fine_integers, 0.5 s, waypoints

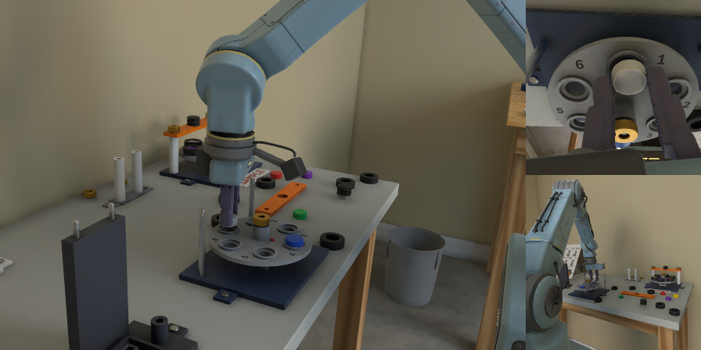R 551 258 72, 1 0 -100, 27 -96 1, 23. Base. Camera 224 867 367, 39 -86 -32, -90 -43 5
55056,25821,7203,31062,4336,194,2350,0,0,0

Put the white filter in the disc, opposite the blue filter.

54952,25904,6375,31066,4318,215,1881,-12,-3,0
